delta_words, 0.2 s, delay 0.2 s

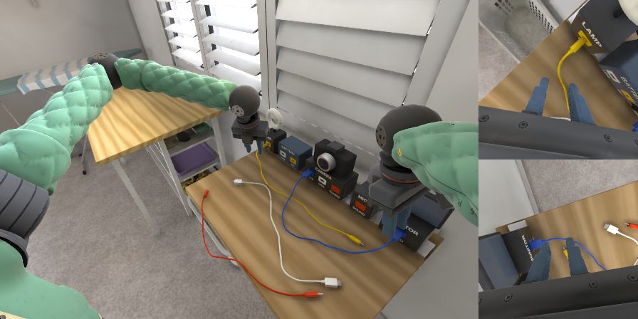R 264 441 279, 10 98 -18, -87 0 -49, 25. L -4 501 652, 8 98 20, 94 0 -34, 31. Camera 575, -7 64 77, 99 12 0

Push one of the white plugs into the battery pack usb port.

R right 0 L left 14 down 2 near 27 ccw 17
